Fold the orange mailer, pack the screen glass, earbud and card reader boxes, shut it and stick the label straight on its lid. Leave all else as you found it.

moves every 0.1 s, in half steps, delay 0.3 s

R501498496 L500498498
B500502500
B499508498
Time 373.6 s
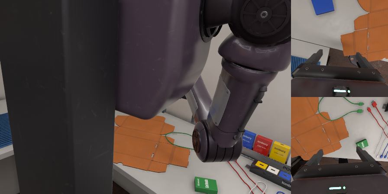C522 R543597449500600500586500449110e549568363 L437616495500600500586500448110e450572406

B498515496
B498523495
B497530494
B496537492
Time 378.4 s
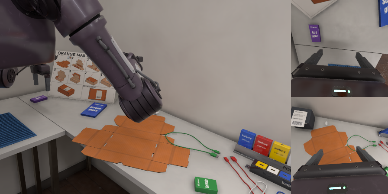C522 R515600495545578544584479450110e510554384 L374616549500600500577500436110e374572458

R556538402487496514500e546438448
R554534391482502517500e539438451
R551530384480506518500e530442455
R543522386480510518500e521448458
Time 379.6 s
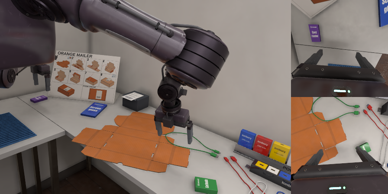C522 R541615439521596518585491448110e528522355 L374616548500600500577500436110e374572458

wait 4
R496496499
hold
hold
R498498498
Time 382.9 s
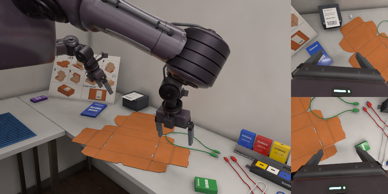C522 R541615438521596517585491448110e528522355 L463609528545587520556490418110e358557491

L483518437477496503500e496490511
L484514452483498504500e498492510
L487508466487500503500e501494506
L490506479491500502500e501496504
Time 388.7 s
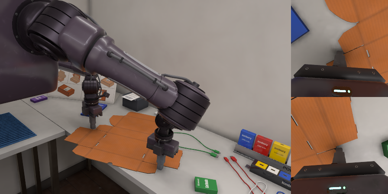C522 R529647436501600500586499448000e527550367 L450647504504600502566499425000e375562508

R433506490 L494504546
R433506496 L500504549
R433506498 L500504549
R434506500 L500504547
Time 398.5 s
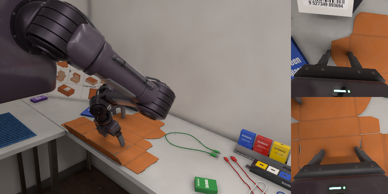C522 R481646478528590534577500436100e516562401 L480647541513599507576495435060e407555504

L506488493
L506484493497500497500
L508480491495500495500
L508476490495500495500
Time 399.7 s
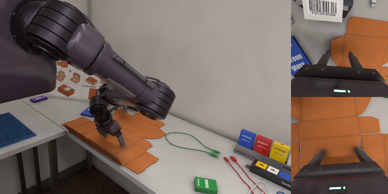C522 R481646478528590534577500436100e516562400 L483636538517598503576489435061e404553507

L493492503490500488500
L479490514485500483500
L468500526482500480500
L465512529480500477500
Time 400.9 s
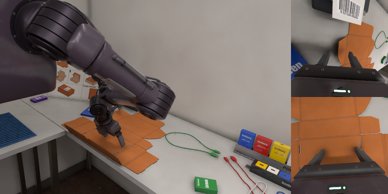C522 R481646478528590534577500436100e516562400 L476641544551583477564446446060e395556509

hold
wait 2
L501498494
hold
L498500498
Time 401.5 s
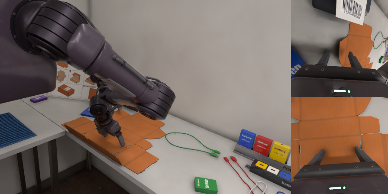C522 R481646478528590534577500436100e516562401 L476641544553582476563444446060e395556508

hold
hold
L516498485497500497500
L530498474495500493500
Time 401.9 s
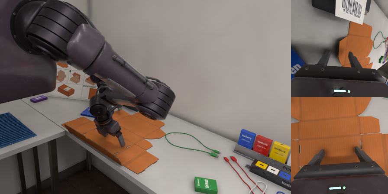C522 R481646478528590534577500436100e516562401 L476641544553582476563444446060e394557508

L533494472497496487500
L523488478501492484487
L511492486505490487500
L506498489506490489470
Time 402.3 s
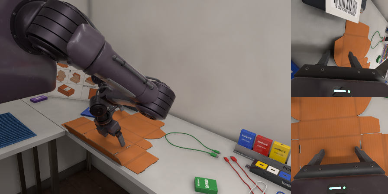C522 R481646478528590534577500436100e516562401 L480641540556579475561440448060e396557508

L506504491506492491500
L506508493506492491460
L500514498508492491460
L494518501508492493466
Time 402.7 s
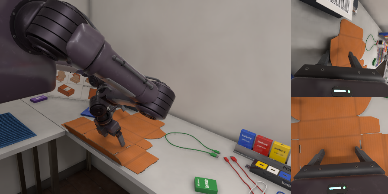C522 R481646478528590534577500436100e516562401 L483640537565574483559436450060e383567504

L496512501
hold
hold
L502500498500500500486
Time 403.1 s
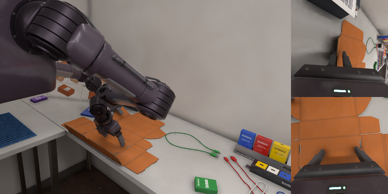C522 R481646478528590534577500436100e516562401 L482643537569571489558436450014e378570501

hold
L500500498
hold
hold
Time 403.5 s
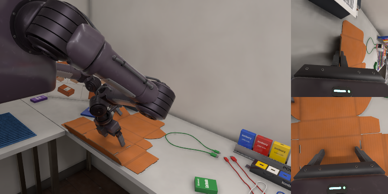C522 R481646478528590534577500436100e516562401 L482643537570571489558436450003e378571501

hold
L497482495505506487500
L492464490510512473500e456502497
L488458487511516470500e455500499
L487458485508520471500
L485460484508522473500
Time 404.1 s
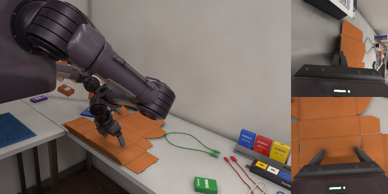C522 R481646478528590534577500436100e516562401 L482639537577564491550432446003e372572500

L485462483510526473500
L485466483509528475500
L485468483509528477500
L486470481509530479500
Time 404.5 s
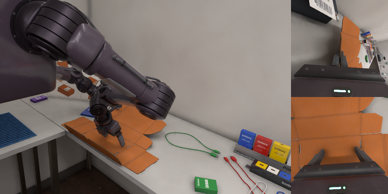C522 R481646478528590534577500436100e516562401 L479631534587546484526427436003e365572499

L484470480509530479500
L484472480510530480500
L482474480514532485500
L482476478515532487500
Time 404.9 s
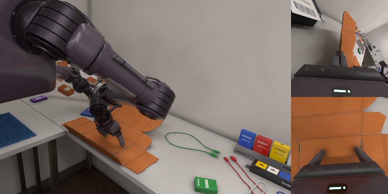C522 R481646478528590534577500436100e516562400 L476626531590533471503429430003e365570501

L482478478515532487500
L482478478515532489500
L480478477515532489500
L479482475516532491500
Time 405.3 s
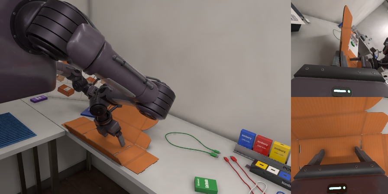C522 R481646478528590533577500436100e516562400 L471621526585523453475439425003e370563508

L477482473519532496500
L476484470521532498500
L474486470518532500500
L472492467516532501500
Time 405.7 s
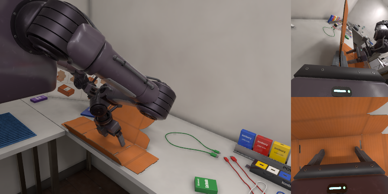C522 R481646478527590534577501436100e516562400 L468618523576523440456451425003e374557512

L473498465516534503500
L470506461512534509500
L467516456505530515500
L465534452495522525500
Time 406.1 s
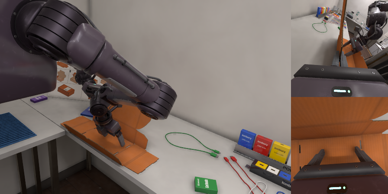C522 R480646478526590534578501437100e516562400 L462617517562532428436466431003e377548516

L467550454489514532500
L479542467491508525500
L495524485499504516527
L513498507507504516500
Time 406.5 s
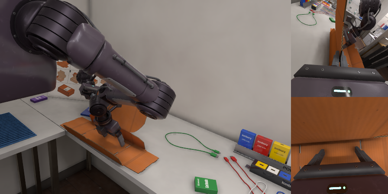C522 R480646478527590534578500438100e516562401 L456620511549536421431461440003e381545517

L527478526512504519500
L528476541506504528500
L522480550501504535500e598462482
L518474561503504535500
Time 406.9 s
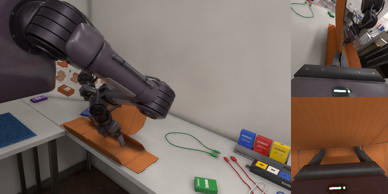C522 R480646478527590534578500438100e516562401 L456621511543540419433454441003e386544517

L509474561502504531472
L508478557505504524500e542508476
L502486547511502517500e521508486
L494506529520498502500
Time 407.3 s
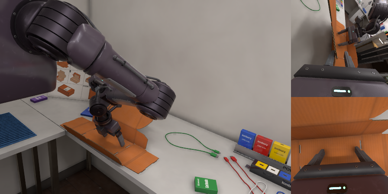C522 R480646478527590534578500438100e516562401 L461615525530551419445440442030e407537512

L488526510527498489500
L481532502530498484500
L475538501532500486500
L478534499532500486500
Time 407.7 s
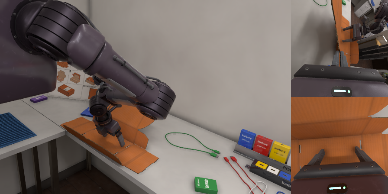C522 R480646478527590534578500438100e516562401 L461615533527561426448444435003e409536512

L481528502532500484500
L482526506534500485500
L489522506532498486500
L495512503519498490500
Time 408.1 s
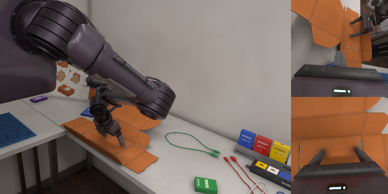C522 R480646478527590534578500438100e516562401 L456622533536573441443467425000e392533519

L500504500
hold
hold
L516534493513498495500
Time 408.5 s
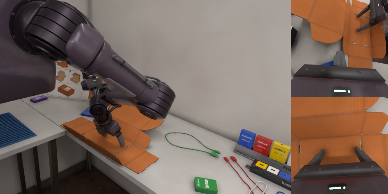C522 R480646478527590534578500438100e516562400 L453626534543578455441487420000e372535521

L531568490525496489500
L537578488529496488500
L535570487527496487500
L508538473519496490500
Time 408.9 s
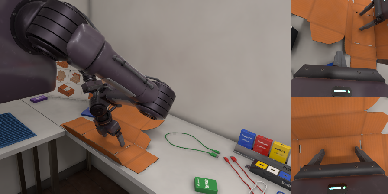C522 R480646478527590534578500438100e516562401 L456632533546580461441494419000e371537520

L479506457509496496500
L465490452505496497500
L468488450503498497500
L472494439502498498500
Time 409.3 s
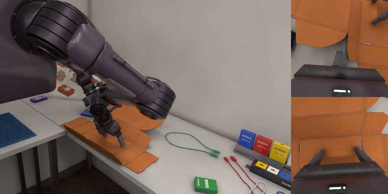C522 R480646478527590534578500438100e516562401 L459643529553581476444512418000e367545518

L479498434502496498500
L494498433502496498500
L508498434503498497500
L522504437505498495500
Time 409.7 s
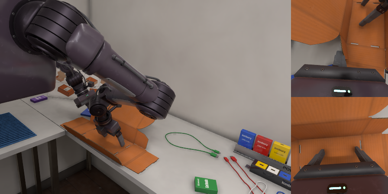C522 R480646478527590534578500438100e516562401 L452639519556581480447516417000e354543516

L527506449505496495500e509512498
L541508462505494495500
L554510477507494495500
L559514492507494495500
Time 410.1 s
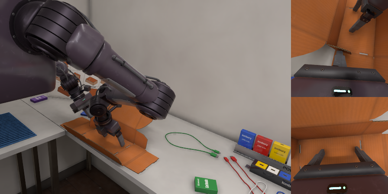C522 R480646478527590534578500438100e516562401 L454639506558580484450520416000e349544514

L554516504505494495500
L534510505
L507500497
L470484477497504503500
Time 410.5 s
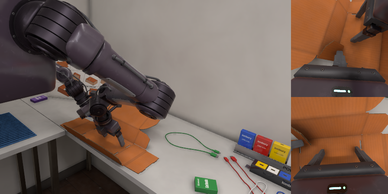C522 R480646478527590534578500438100e516562401 L465642502562578491455526415000e356549514

L440472456492508507500
L424464455490510508500
L420462462488510508500
L419460476490510508500
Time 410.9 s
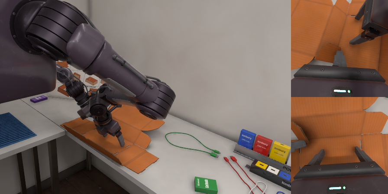C522 R480646478527590534578500438100e516562401 L461639498561579488453524415000e353548513

L415460488490510508500
L415464488490510508500
L414472480490508508500
L419488460490508508500
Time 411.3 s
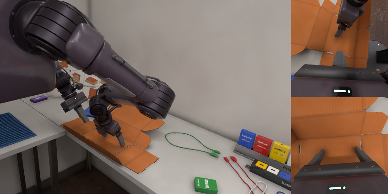C522 R480646478527590534578500438100e516562401 L444631492555581479446516417000e342541512

L426508443490510508500
L441530440490508508500
L460548448492506507500e504508501
L494568472495504503500
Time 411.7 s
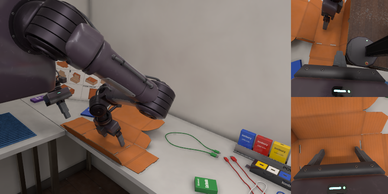C522 R480646478527590534578500438100e516562401 L425627486549582470440506420000e329531507

L524574501498502502500
L532544521
L531504537500500502500
L530488543501500504500
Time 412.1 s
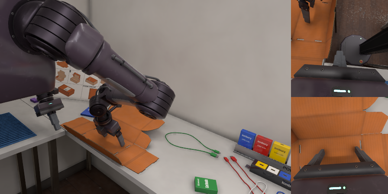C522 R480646478527590534578500438100e516562401 L420641478544582463437500422000e332536508

L532486540501502504500
L540484533
L546484524500502502500
L552490515499502504500
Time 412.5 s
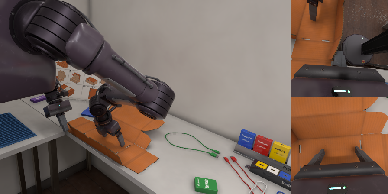C522 R480646478527590534578500438100e516562401 L426641485543583463436498423000e336538510

L554498507
L552504495499502504500
L549506482e550514513
L542510468499502504500
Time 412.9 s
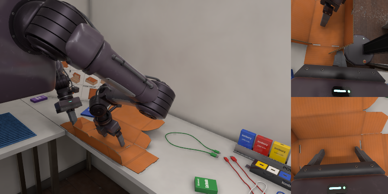C522 R480646478527590534578500438100e516562401 L436639490540583462435497424000e344540513

L530512457499502504500
L517512450499502504500
L507510448499502504500
L501508467
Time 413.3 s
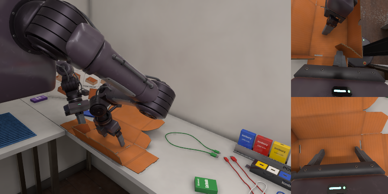C522 R480646478527590534578500438100e516562401 L446641485537584461434494425000e355544516

L504502493
L518490520504498501500
L534480542510496500500
L540478552514494501500
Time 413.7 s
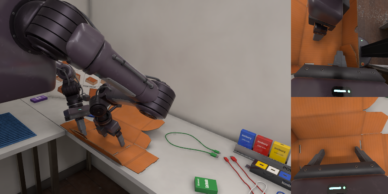C522 R480646478527590534578500438100e516562401 L447643477535585460434492426000e358547515

R504520493 L537480549514494501500
R501508494 L524486530
R503490495499502504460 L508496510503498503540
R520464482506502511460e532476466 L505504497509500508540
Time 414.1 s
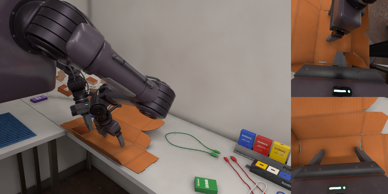C522 R480646478527590534578500438100e516562401 L454639487536588468436498423000e362546516

R540446468514502519460e559450427 L506508491513500515540
R557462455515500526500 L508510490514500519540
R568484451513498527460 L510510492516500520540
R574494452511496525460 L508510493517500518540e564498499
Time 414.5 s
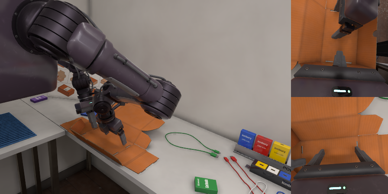C522 R483641476522591536577506437100e519560397 L457639489532591473437500422002e365546517

R571496454511496525460 L507512497513500517540
R571496454511498527460 L502520498508500512538
R572496458511498527460 L498528500
R571500476508496528460 L496526499
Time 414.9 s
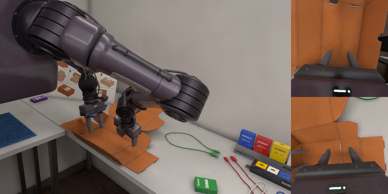C522 R501637464501589546575530440060e529546368 L459641488517597485437500422067e380546517

R572502499506492530462 L496518499
R570504527502490529500e510504549 L498516500
R560504544498490526500 L498518500
R534502532499494516500
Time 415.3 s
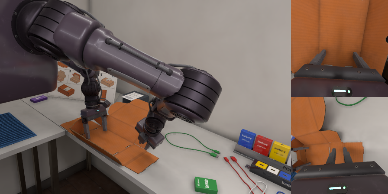C522 R515637458483584551569547444020e529541358 L459646488515598487437499422090e383548516

R510502512499498506500
R500500500
L498518500
R498500500
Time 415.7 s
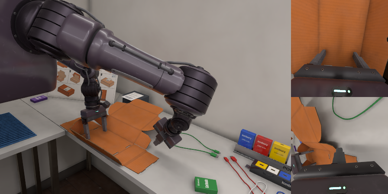C522 R526638465467580549563558449000e531542368 L459646488515598487437500422090e383548516

hold
hold
hold
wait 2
R499500504
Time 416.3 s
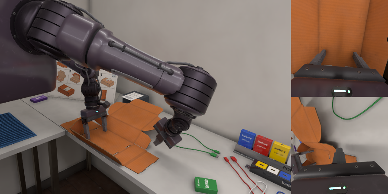C522 R526638465467581549563558448000e531542368 L459646488515598487437500422090e383548516

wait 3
R513518534498498502500
R521534566495496503500
R492528576
R459514565
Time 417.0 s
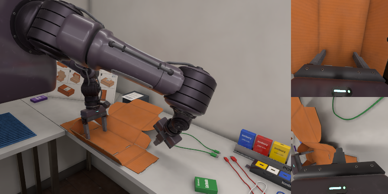C522 R527638466467581549563557448000e531544373 L459646488515598487437500422090e383548516

R453500520
R462492477501502496500
R468490458503504495500
R461492455503504497500e507488446
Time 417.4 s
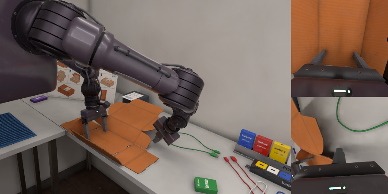C522 R525644480465581547564558448000e528548385 L459646488515598487437500422090e383548516

R454494459501502496500
R450496465501502494500
R446496474503504495500
R445496482503504495500
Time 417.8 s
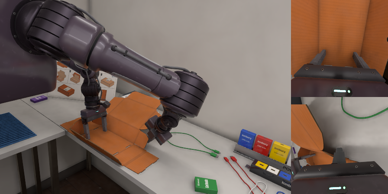C522 R517640474469581550564557448000e530546375 L459646488515598487437500422090e383548516

R442500492504504493500
R443504498506506493500
R450504512506506493500
R457504528506506491500
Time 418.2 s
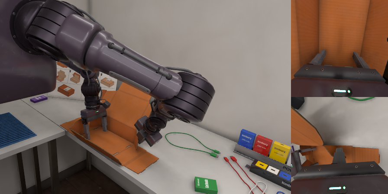C522 R507638467474581552565555447000e529545366 L459646488515598487437500422090e383548516

R468506542506506491500
R475510548506506491500
R491514553506506489500e491524543
R500516549506506491500e491520543
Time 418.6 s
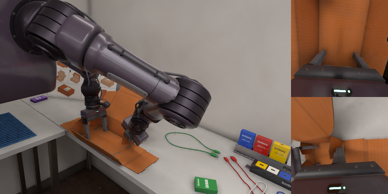C522 R497639470482580557566553446000e528549366 L459646488515598487437500422090e383548516

R503508531503504495500
R499498504
R485484464500498502500
R471474426499496506500
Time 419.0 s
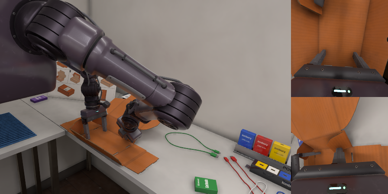C522 R494643482491579561567550445000e526555376 L459646488515598487437500422090e383548516

R470466412496496507500
R478464411496496509500
R494460413498496508500
R507460411496496507500
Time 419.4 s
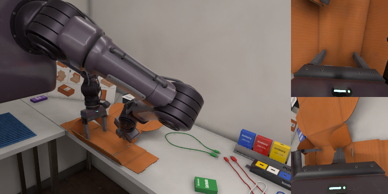C522 R491639474489579560567551446000e527552369 L459646488515598487437500422090e383548516

R509462412496494507500
R501470410498494508500
R481490410498496508500
R463510416496496507500
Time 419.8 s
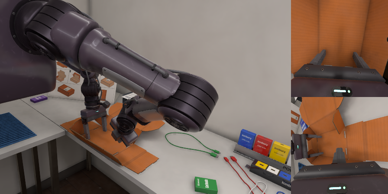C522 R489630454483580558565553446000e527541351 L459646488515598487437500422090e383548516

R457532432497496505500
R463550453499498506500
R483568494499498504500
R503572531e513558552
